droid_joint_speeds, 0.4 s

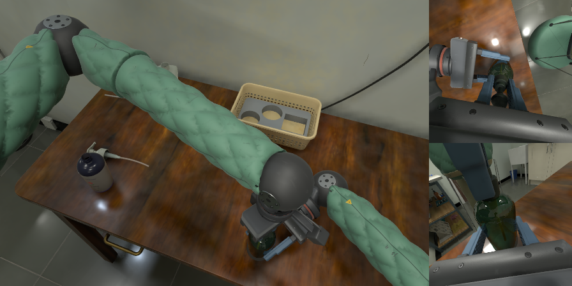R joints 68 34 -89 95 -39 94 -101, 585 -29 50, -90 33 -30, 35 94 -2, 57. L joints 89 29 -95 122 85 -86 -16, 586 -29 134, 1 0 -100, -95 32 -1, 27. Torso joints 596. Base. Camera 346 -75 722, 49 36 -79, 60 -80 0

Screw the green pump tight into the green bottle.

[-0.01, 0.00, 0.00, 0.00, 0.00, 0.00, 0.00, 0.54, 0.00, 0.00, -0.01, 0.00, 0.01, 0.02, -1.42, 1.00, 0.003, 0.000, 0.000, 0.000]
